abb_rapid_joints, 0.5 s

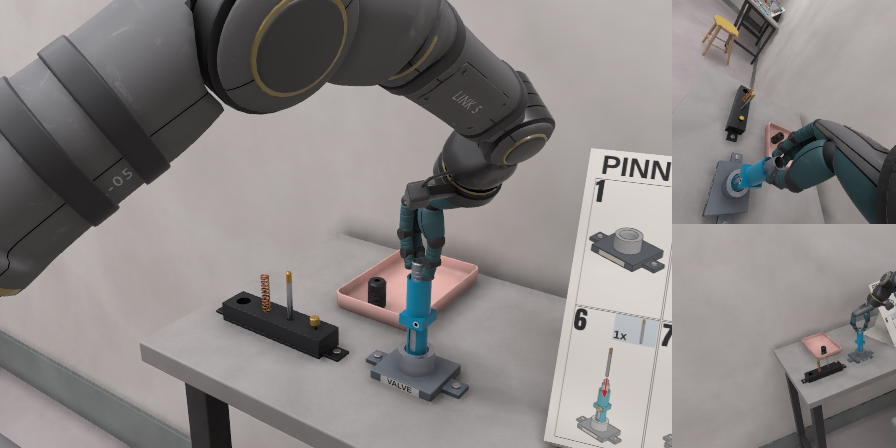R joints 32 49 28 74 21 50 -84, 589 -17 944, 1 3 -100, 54 84 3, 14, tips 12 25 105, 20 52 107, 6 50 106. Torso joints 578. Base. Camera -23 -360 1284, 74 55 -39, 59 -80 -1
MoveAbsJ [32.0,49.5,28.4,74.3,21.0,49.6,-84.4], vmax, fine, tool0;
g_MoveTo 13.8;
Set_thumb [12.3,24.8,105.2];
Set_index [20.3,52.2,106.5];
Set_middle [5.8,50.3,105.9];
Set_torso [577.8];
Set_base [0.0,0.0,0.0];

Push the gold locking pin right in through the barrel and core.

MoveAbsJ [30.1,45.9,28.8,79.8,21.9,44.5,-81.0], vmax, fine, tool0;
g_MoveTo 28.1;
Set_thumb [12.3,18.5,104.7];
Set_index [19.9,59.4,106.1];
Set_middle [5.8,58.4,105.4];
Set_base [-0.1,0.0,0.0];
